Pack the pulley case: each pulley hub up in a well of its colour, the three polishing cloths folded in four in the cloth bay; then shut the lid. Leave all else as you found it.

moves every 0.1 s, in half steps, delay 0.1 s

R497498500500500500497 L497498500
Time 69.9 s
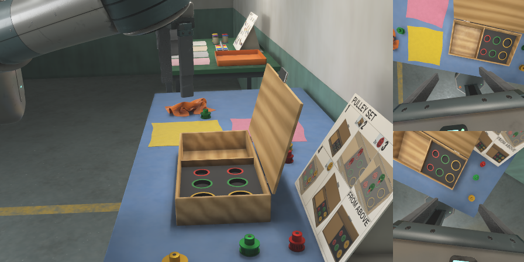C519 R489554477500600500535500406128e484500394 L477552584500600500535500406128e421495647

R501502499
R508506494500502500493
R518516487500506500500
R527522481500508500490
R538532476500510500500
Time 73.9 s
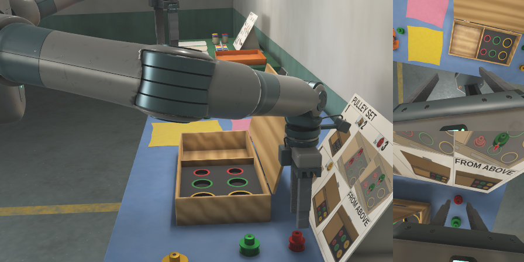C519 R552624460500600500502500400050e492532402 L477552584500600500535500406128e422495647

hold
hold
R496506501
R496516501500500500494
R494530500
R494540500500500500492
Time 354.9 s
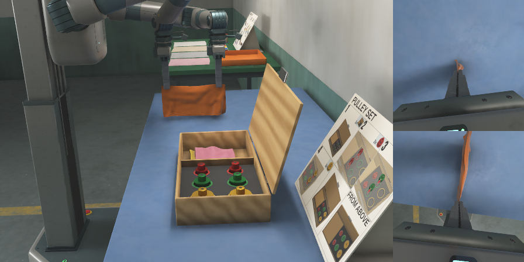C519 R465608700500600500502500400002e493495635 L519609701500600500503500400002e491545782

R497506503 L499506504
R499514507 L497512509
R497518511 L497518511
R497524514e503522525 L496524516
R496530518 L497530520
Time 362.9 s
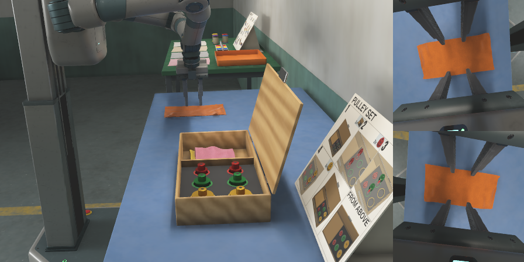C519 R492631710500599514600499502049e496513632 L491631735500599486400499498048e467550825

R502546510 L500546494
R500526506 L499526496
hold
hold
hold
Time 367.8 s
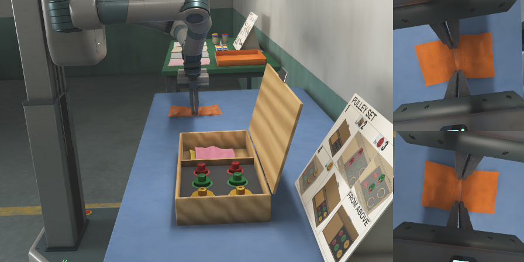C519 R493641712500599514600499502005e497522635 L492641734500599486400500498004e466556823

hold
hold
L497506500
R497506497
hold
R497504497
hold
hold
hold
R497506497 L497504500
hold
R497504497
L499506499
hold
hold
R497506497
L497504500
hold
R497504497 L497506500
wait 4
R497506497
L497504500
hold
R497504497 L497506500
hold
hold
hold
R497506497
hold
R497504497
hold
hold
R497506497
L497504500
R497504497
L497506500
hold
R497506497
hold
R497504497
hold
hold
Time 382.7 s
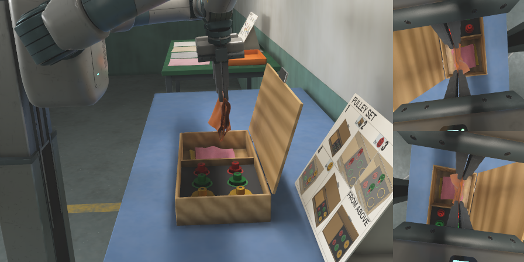C519 R518586568506599514600493503004e519484482 L517586590507599486400506496004e498526682

R532516493501502476500 L534518491501502476500
R534518491503502475500 L537518491501502473500
R535518493501500473500 L538518493501502473500
R534524491501500473500 L538522493501500473500
R532528493501500473500e504508521 L535526493501500473500
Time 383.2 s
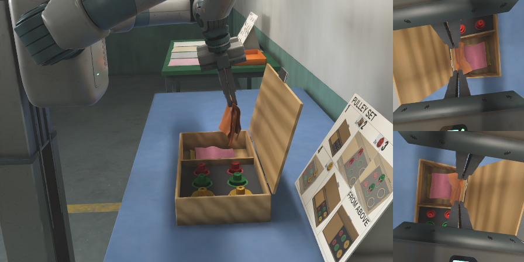C519 R525590567522596515597478502004e519483483 L524590589522597487403522497004e498528682

R530538493501500476500 L531536494501500476500
R527544495500500480500 L528544494500500480500
R521548496500500483500 L521548496500500483500
R517548497501500487500 L517548497500500486500
R511544497501500490500 L510544498500500489500
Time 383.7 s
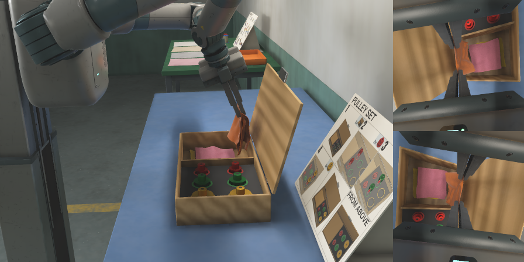C519 R531598566536592515593464502004e520486488 L530598588536592487407536497004e498535681

R508536497500500492500 L508536497500500492500
R504526499 L506526497
R504518499500500494500 L504518499501500496500
hold
hold
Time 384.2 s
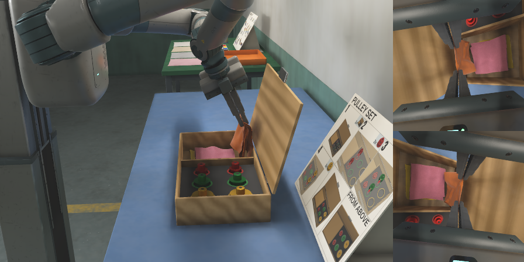C519 R533605566540591515591459502004e523493490 L532605588540591487408540498004e498541681

hold
hold
hold
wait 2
R499502499 L499502499
R501506499 L501506499500500497500
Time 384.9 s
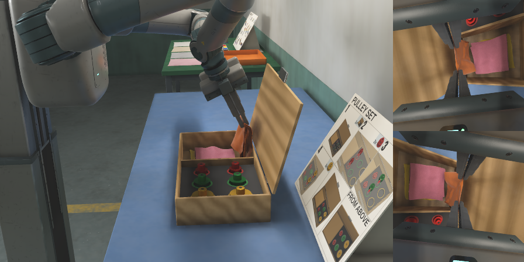C519 R533605566540590515591459502004e523494490 L532605588540591487409540498004e498541681

R503512497500500497500 L504512499
R503516497 L504516499500500497500
R496520499 L496520499
R486522497500500500500 L484522499500500500500
R472520497500500506500 L469520497500500506500
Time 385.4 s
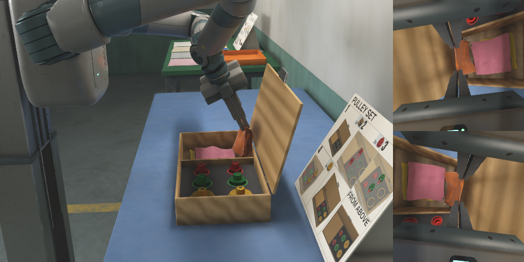C519 R533608566541590515591458502004e523496490 L533608588542590487409542498004e497543681

R459518496500500511500 L458518498499500510500e497504500
R450516496500500514500 L450516496500500514500
R445516496500500517500 L445516496500500517500
R445520496500500517500 L445518496500500517500
R446522498500500517500 L446522498500500517500
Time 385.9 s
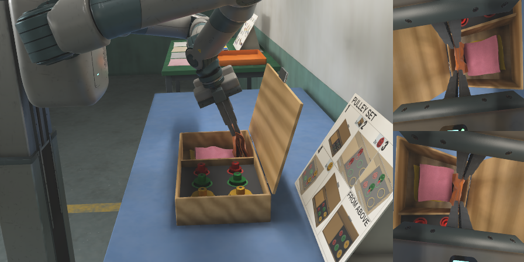C519 R525612566534593515594465502004e524499491 L525612588535593487406535497004e497545681

R448526499499500516500 L449526498500500517500
R449528498500500514500 L449528498500500517500
R449528498500500514500 L452530498500500514500
R450530496500500514500 L452530498500500514500
R450530496500500514500e504524507 L450530496500500514500
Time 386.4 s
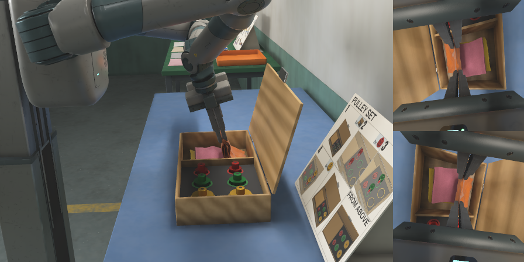C519 R516618566524596515597475502004e525503492 L515618588525596487403524497004e496547681

R452530498500500514500 L450530496500500514500
R452530498499500516500 L452530498500500514500
R452530498499500516500 L452530498500500514500
R452530498500500514500 L450528499499500516500
R450528496502500516500 L452526498499500516500
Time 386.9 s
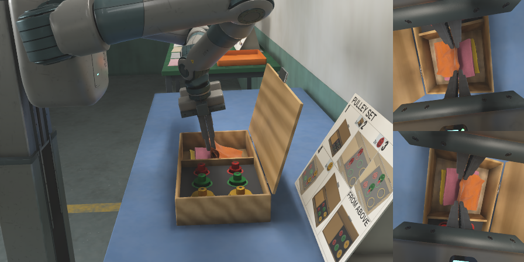C519 R507624566515598514599485502004e526508493 L506624588515598487401515497004e495552681

R453524496500500514500 L455522498500500514500
R459518496500500514500 L459518496500500514500
R466514498500500511500 L465514496500500511500
R473510499500500508500 L472510497500500508500
R479506499500500508500 L479508499501500507500
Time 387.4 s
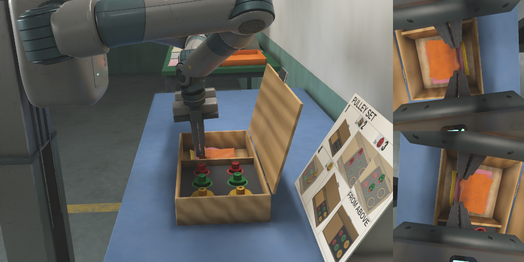C519 R499628565506599514600494502004e527514493 L498628587506599486400506497004e493555681

R484504499 L484504499500500506500
L490502499
R494500497
hold
hold
hold
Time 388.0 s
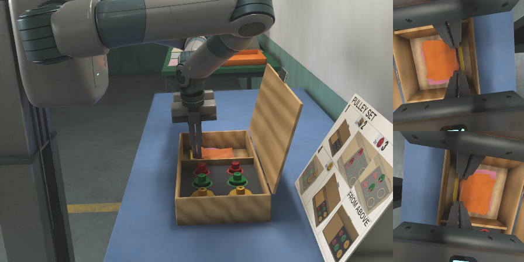C519 R496629565503599514600497502004e527515493 L496629588503599486400503497004e493556681

hold
R499498499500500500529 L497498497500500500529
hold
hold
L499498499
hold
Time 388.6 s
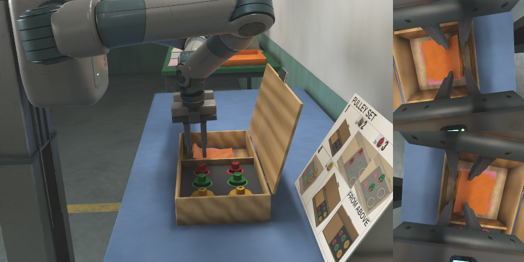C519 R496629565502599514600497502033e527515493 L496629587503599486400502497033e493556681

hold
R497488497 L499492499
R497476497 L499486499
R499458496 L499478499
R497444494 L497470500
R498430490 L497460500e509470503
R500422480500502500503 L497452500
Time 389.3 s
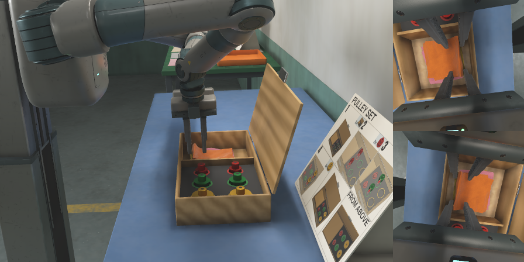C519 R497624565503599514600497502033e526511492 L496627588503599486400503497033e493554681

R508424460499514501500 L500442500
R515430439497528503503e481434437 L500436500
R519442421494540503500 L506432500
R523452408493546504500 L509432503503500500500
R524458401493548504500 L513432504
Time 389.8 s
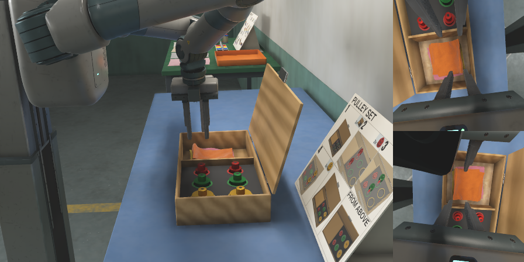C519 R499610557503599513600498491039e524498483 L496616588503599486400503497033e495546682

R524460398493548504505 L516432504504500501503
R524462398493548504500 L521432504506500500500
R524460398493548507503e461466400 L523432505
R524462398493548507500e457466401 L524434504506502500500
R524460398493548504500 L526434505504500501500
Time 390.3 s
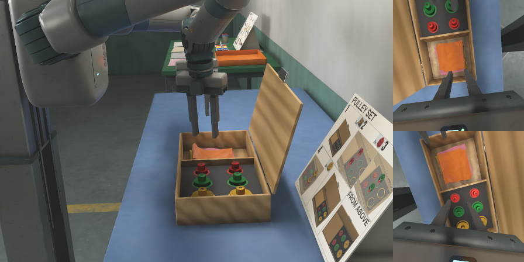C519 R504603538503600507591500459047e518491463 L500603589503599488400503497036e498537681

R523462397493548504500 L526434505506500503500
R520462397493548504506 L526434505506500503500
R516462392493546504500e438478400 L526434505
R509464388493546504504e434494393 L526434508506500500503
R500466383496546504500e424520375 L526434508506500500500
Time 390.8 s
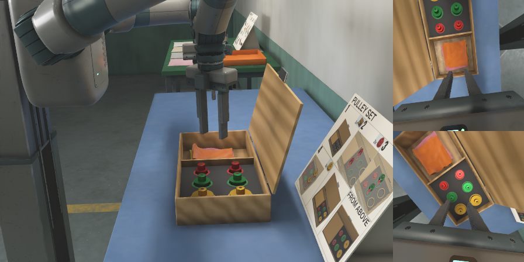C519 R509595518501600502573501432053e507485442 L505590591502600492400501498036e499527680

R493466376497546503505e411540362 L524434507506500500500
R486470369499546501500 L526432505506500500500
R482470364499546499505 L526432505
R477472366499546499500e374550371 L524434507504500501500
R477470366497546500504e370568378 L524434507504500501500
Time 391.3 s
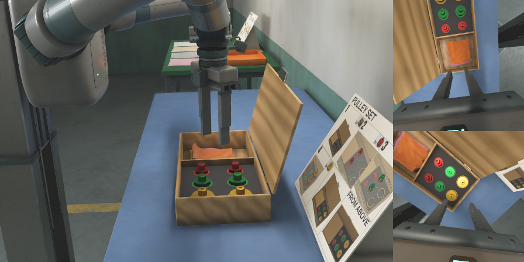C519 R508588490500600501546501411067e484492410 L511576592501600495400501498039e500517679

R477470366499546501500 L526434508507500501500
R477472366499544501503 L526434508
R480474377499540501500 L523440508e503458486
R482478393497536500500 L518448507504500501503
R485480412497530500500 L516458507
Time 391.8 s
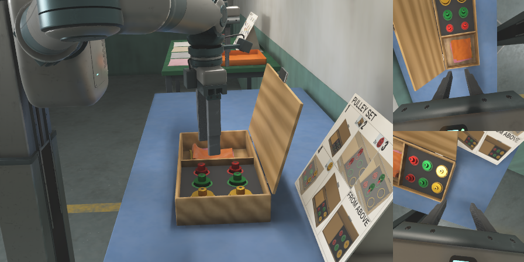C519 R505583467500600501520501402074e461504394 L516565593500600498400500498039e501511677

R487484431497524500503 L513466507
R491486449497518500500 L511474506
R493490465499512499500 L507480504501500499500
R496494479
R496496490500504500500
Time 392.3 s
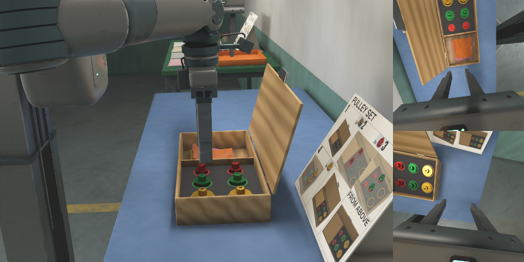C519 R502581453500600500504500400077e447511388 L519558594500600500400500498042e501506676

hold
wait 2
L497498503
hold
R499496504 L497498506
hold
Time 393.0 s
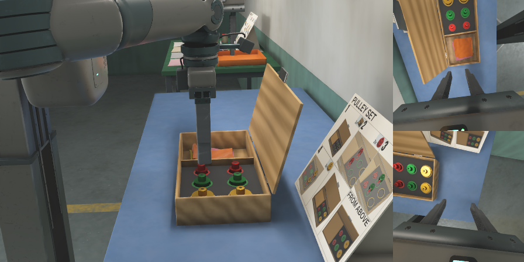C519 R502580451500600501502501400077e446512387 L519557594500600500400500498042e501506676

hold
hold
R497498503
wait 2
B497500500
B486500500
